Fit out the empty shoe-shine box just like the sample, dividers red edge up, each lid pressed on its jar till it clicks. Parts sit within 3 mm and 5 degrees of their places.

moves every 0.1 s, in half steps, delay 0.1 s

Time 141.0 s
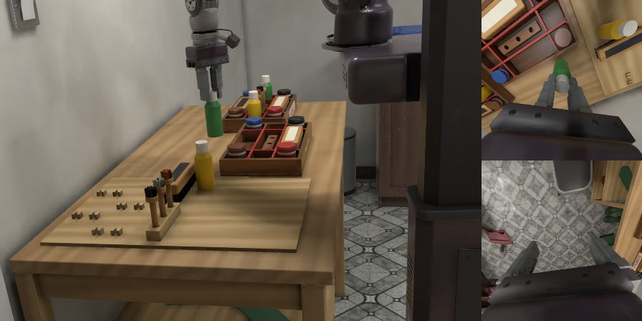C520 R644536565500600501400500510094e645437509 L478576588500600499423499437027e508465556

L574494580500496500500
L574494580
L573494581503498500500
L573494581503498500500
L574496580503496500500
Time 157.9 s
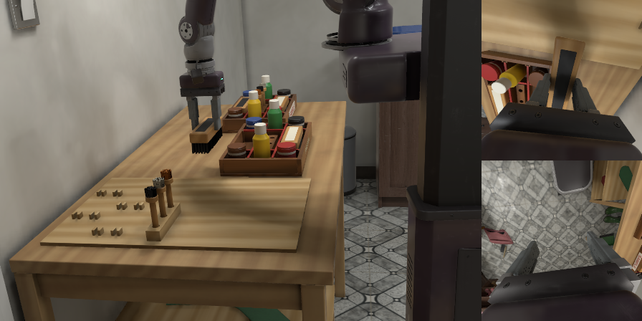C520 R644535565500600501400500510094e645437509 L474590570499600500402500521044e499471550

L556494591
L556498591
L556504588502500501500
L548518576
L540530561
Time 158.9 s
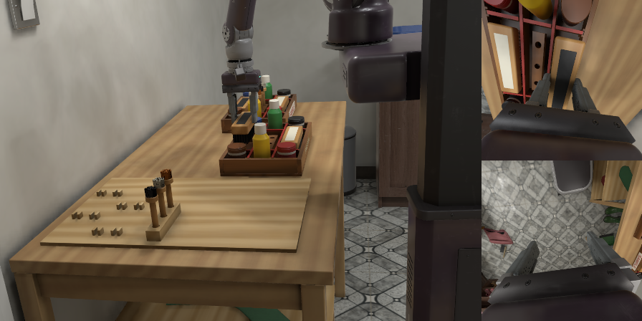C520 R644536566500600501400500510094e645437509 L495598603500600500402500520044e514481572

hold
hold
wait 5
L501496496
hold
hold
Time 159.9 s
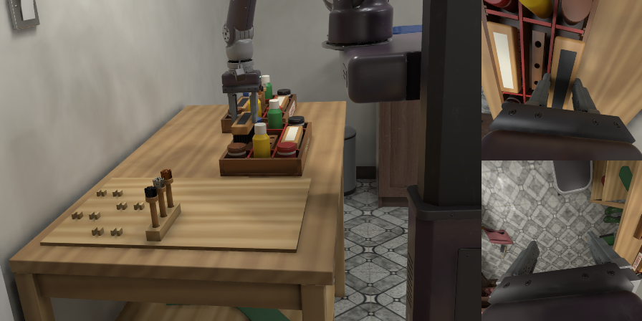C520 R644536565500600501400500510094e645437509 L495598603500600500402500520044e514481571

hold
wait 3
L503520500
L504542498503502500500
L503546497
L501534498
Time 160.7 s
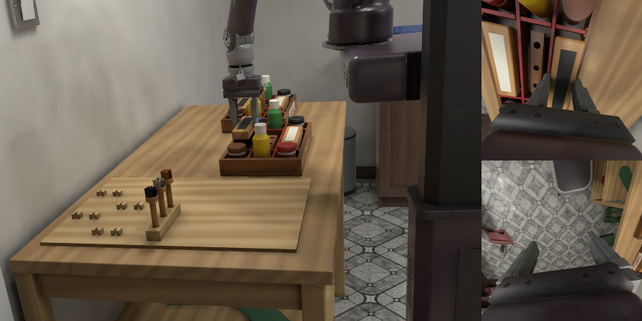C520 R644536565500600501400500510094e645437509 L496602603500600501402500520044e513485573

L501524498
L503516497
hold
L501502498500500500512
hold
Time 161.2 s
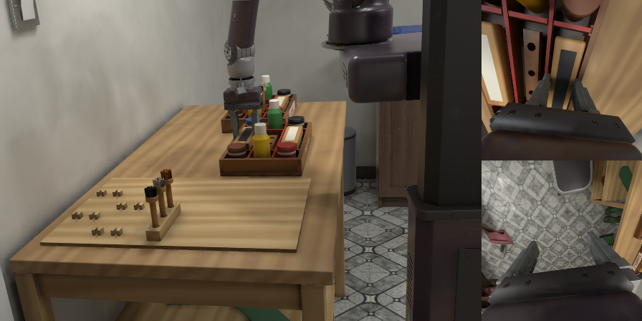C520 R644536565500600501400500510094e645437509 L495609603500600501402500521044e512490574

hold
L501498498
hold
hold
L500468494
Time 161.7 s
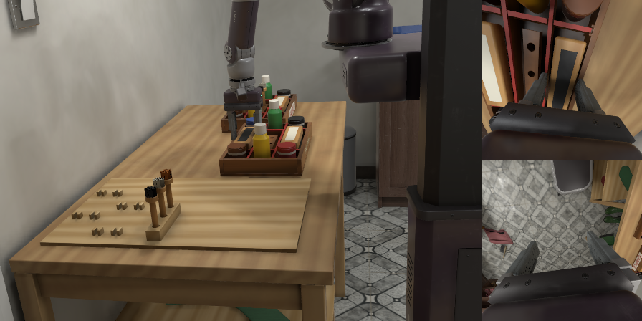C520 R644536565500600501400500510094e645437509 L495609603500600501402500521056e512491574

L498444490500500500485
L492442472
L485454453500498500500
L473466430
L466476410499498502500
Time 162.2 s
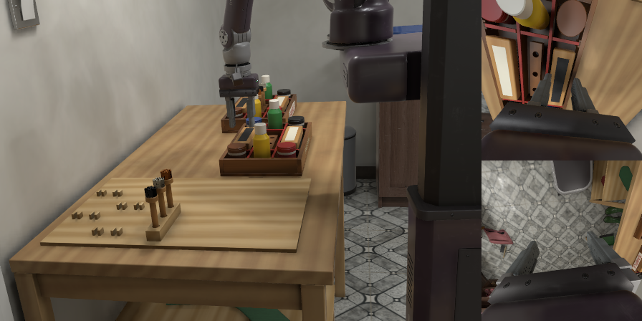C520 R644536565500600501400500510094e645437509 L493598596500600502402499520041e512480569

L463484399499498502500
L463484396499496502500
L464484398
L463484399497498500500
L463484396498498499500
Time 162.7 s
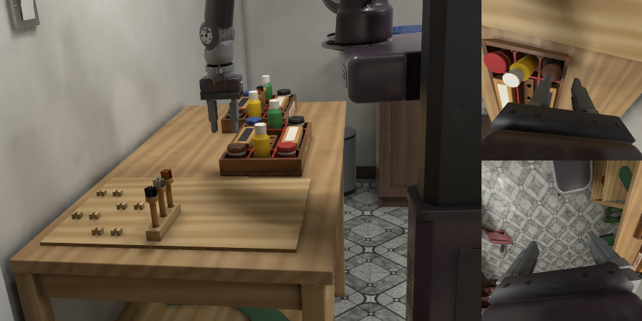C520 R644536565500600501400500510094e645437509 L482594570499600502402499518041e503472554

L463484396500496500500
L463486399
L464486398497498500500
L464484398497498500500
L463484396497496500500
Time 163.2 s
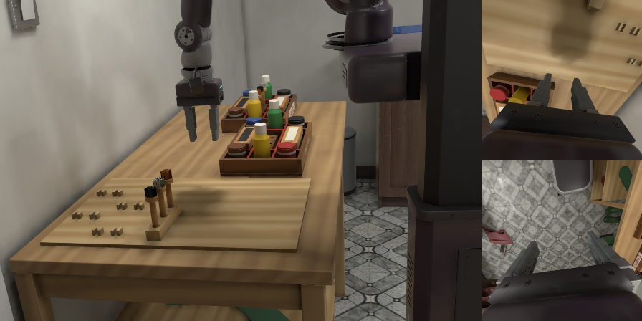C520 R644535565500600501400500510094e645437509 L472591547499600502401499516041e494468536

L461484398497496500500
L461486398
L461488398497498500500
L464490398497496500500
L463492402
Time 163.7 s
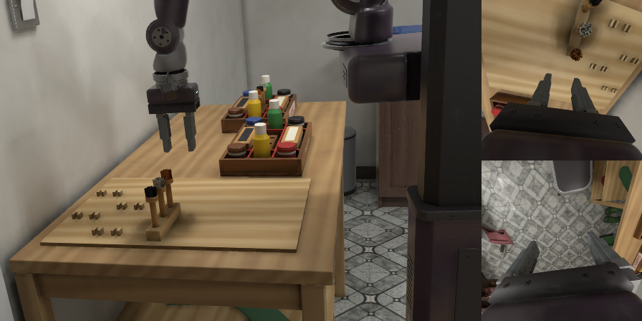C520 R644535565500600501400500510094e645437509 L460587517500600501401500513041e490467516

L466494408498498499500
L472496426498498499500
L479498448
L491500474
L498498490
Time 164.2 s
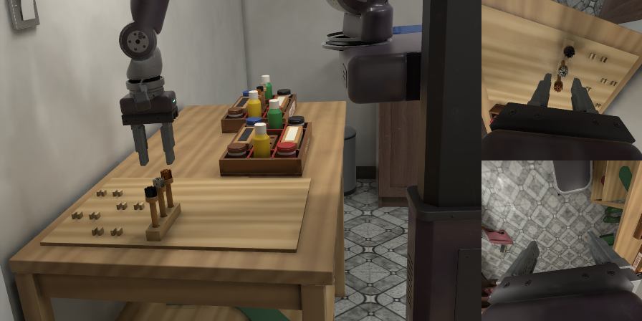C520 R644535565500600501400500510094e645437509 L452586498501600501401500511041e488469503

hold
hold
hold
hold
L500500503
L502500504
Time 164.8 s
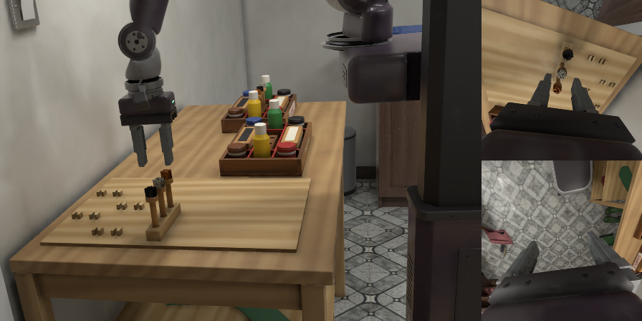C520 R644535565500600501400500510094e645437509 L452586498500600500401500511041e487469502

hold
hold
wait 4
L503520500
L503544500499500502500
L501552498
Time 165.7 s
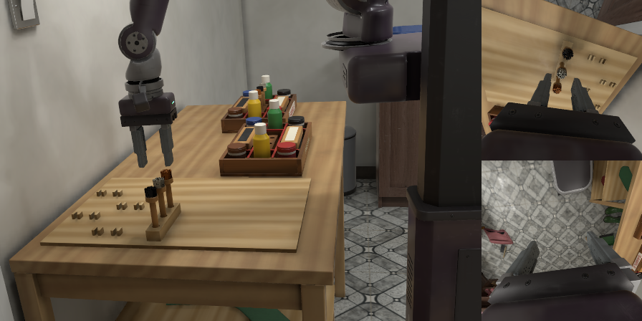C520 R644535565500600501400500510094e645437509 L452587498500600500401500511041e487471502

L500546500
L503534500
L503524500
L503512500
hold
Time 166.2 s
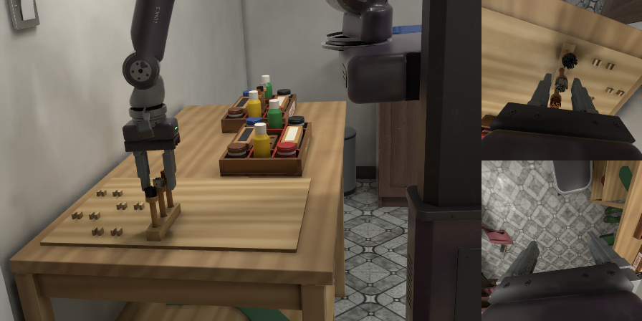C520 R644535565500600501400500510094e645437509 L452599498500600500401500511041e482479502

hold
L502496501502498501460
hold
L503498500500500500500
hold
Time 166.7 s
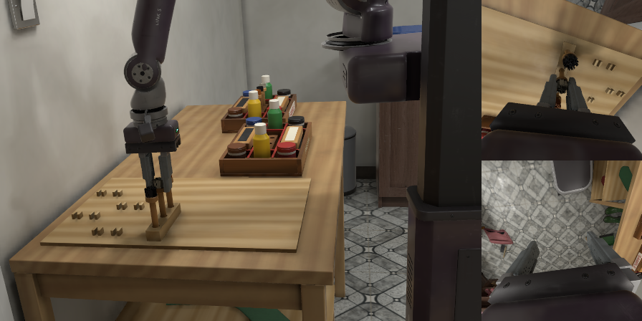C520 R644535565500600501400500510094e645437509 L452600498499600500401499510023e482480501

hold
hold
L502466501
L502430501
L505402507
L511394515
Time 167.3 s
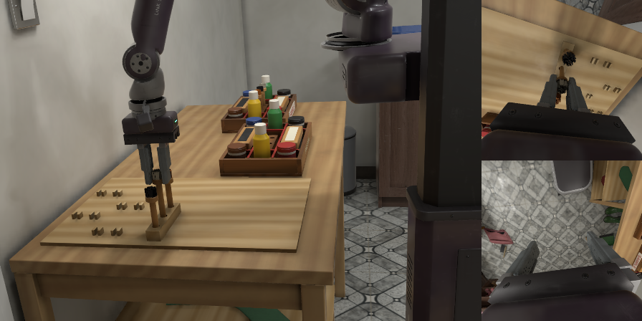C520 R644535565500600501400500510094e645437509 L452596498499600500401499511022e485474502

L518400531
L526416546
L535446567
L543474582
L548494594
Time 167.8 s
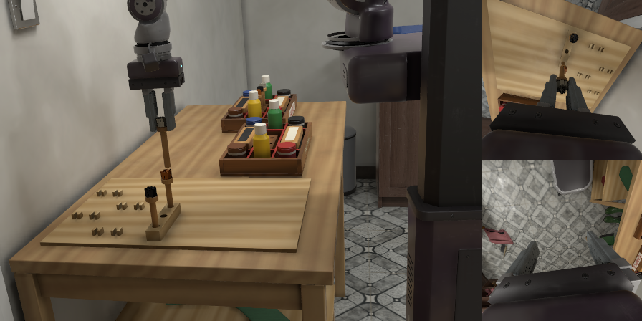C520 R644535565500600501400500510094e645437509 L456572506499600500401499511022e497457509

L551506600
L554512602
L556512601
L556512601
L553512601503498500500
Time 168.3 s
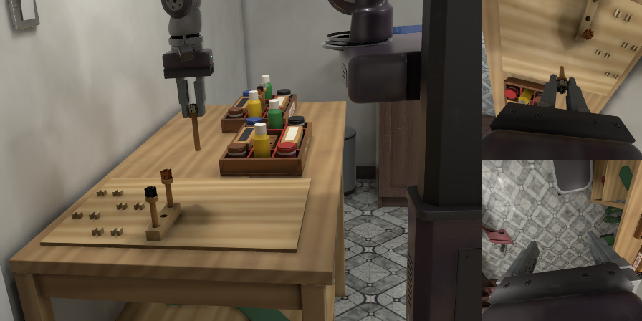C520 R644535565500600501400500510094e645437509 L471573533499600499401499511022e503454524

L553512601
L554514599
L554514599501500498500
L554512602
L553512601
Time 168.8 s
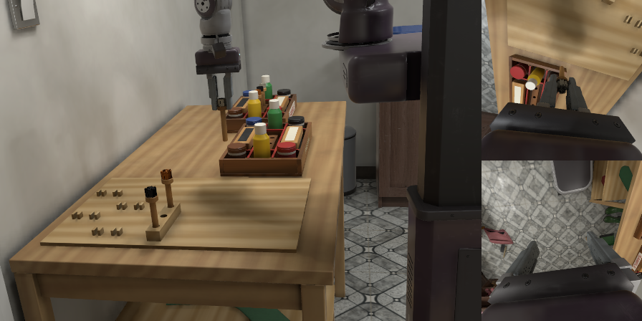C520 R644535565500600501400500510094e645437509 L485577560499600499400499510022e509457542

L553512601
L554514599
L553516601
L553518601
L553522598
